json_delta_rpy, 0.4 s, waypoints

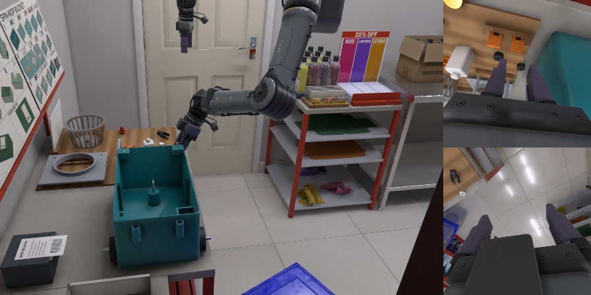R 501 -329 344, 0 0 -100, 0 -100 0, 94. L 419 227 112, 44 17 -88, -35 94 1, 36. Base. Camera 133 1425 795, 9 -87 -48, -99 -13 4

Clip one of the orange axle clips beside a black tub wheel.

{"right": {"position": {"x": 0.2, "y": 0.1, "z": 0.1}}, "left": {"position": {"x": 1.5, "y": -1.2, "z": -57.7}, "rotation": {"roll": -0.9, "pitch": 1.2, "yaw": 0.8}}, "base": {"forward": 0.0, "left": 0.2, "turn_left": 0.0}}
